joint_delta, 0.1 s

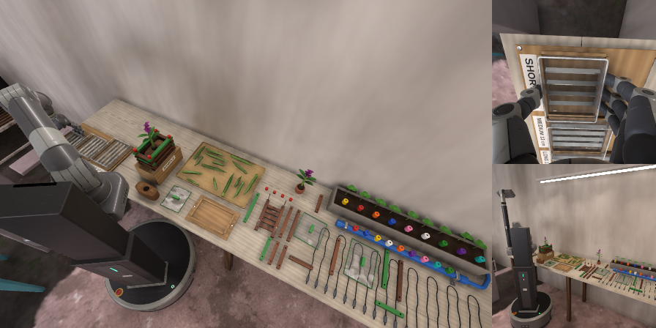R joints -39 66 -6 64 -8 58 50, 622 412 43, 0 1 -100, 84 -54 0, 102, tips 0 -67 176, 30 58 178, 0 59 178, -30 59 178. Torso joints 836. Base. Camera -421 -517 1139, 57 -11 -81, -10 -99 6

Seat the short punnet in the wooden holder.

R500503500496500500500488t500506501i500496500m500496500r500497500 B500500500
